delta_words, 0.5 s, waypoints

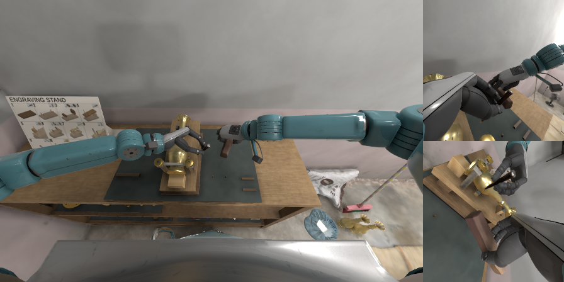R 74 465 367, 8 92 39, -94 -6 34, 29, tips 16 24 125, 25 67 125, 7 69 125. L -33 412 284, 79 56 -24, -34 6 -94, 4, tips 16 -36 125, 24 -56 126, 7 -55 126. Base. Head 0 52. Camera 643, 0 79 61, 100 0 0

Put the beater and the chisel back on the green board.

R right 76 down 98 away 16 tipaway 5 ccw 14 tipright 1 close 15t504533488i497485495m499483493 L right 87 down 76 near 20 tipaway 21 cw 26 tipleft 17 close 4t503479492i498512495m499506497
